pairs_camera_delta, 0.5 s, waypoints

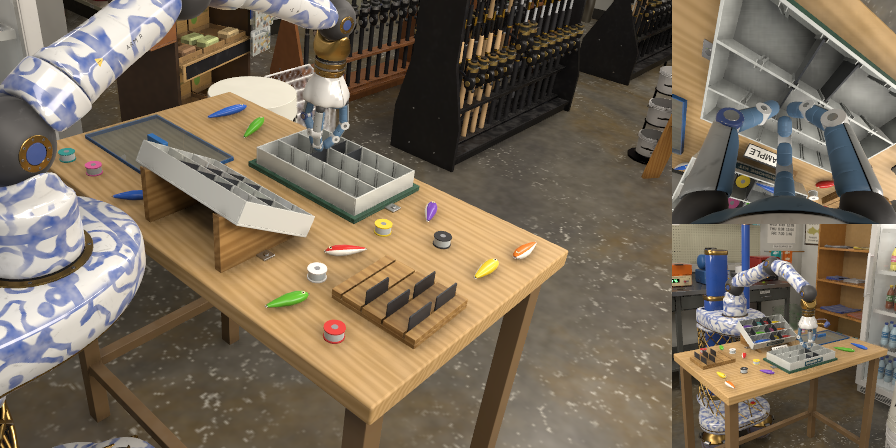R -31 -166 1348, -12 82 56, 71 46 -53, 10, tips 0 -15 147, 10 6 146, -10 7 146. Base. Camera 647, 6 -84 -53

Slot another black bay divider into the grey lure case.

position x=+46 y=+36 z=-104 rotation rx=-0.5 ry=+0.2 rz=-1.0 grip=+14 thumb thumb_x=+0 thumb_y=-6 thumb_z=+0 index index_x=+7 index_y=+3 index_z=+1 middle middle_x=-7 middle_y=+4 middle_z=+0 | base forward=+0 left=+0 turn_left=+0.0
